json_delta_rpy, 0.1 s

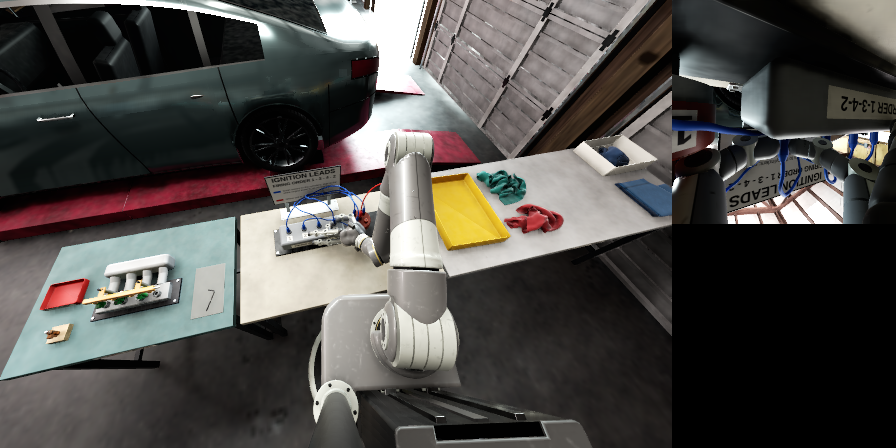R 560 151 811, 74 60 -31, -63 77 0, 8, tips 0 -17 157, 30 123 158, 0 15 159, -30 126 156. Base. Camera 9 155 1653, 54 -2 -84, -3 -100 0

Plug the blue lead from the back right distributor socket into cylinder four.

{"arm": {"grip": 0.17, "thumb": {"thumb_x": 0.0, "thumb_y": -1.3, "thumb_z": 0.4}}}
